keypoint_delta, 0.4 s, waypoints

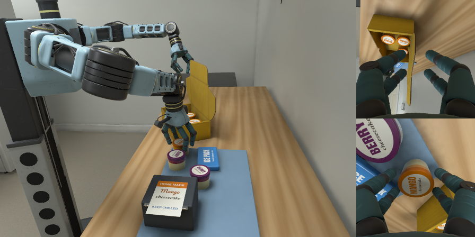R -17 412 775, 8 99 9, -72 0 70, 59, tips 19 -38 131, 19 38 131, -19 38 131, -19 -38 131. L 15 243 1214, 23 83 -51, 91 0 41, 30, tips 19 23 131, 19 -23 132, -19 -23 131, -19 23 131. Base. Camera 474, -2 38 92, 100 6 0

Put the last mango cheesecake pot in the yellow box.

R499518500504499497498499504t500500500i500501500m500500500 L500500500t500500500i500499500m500500500r500500500 B500500500
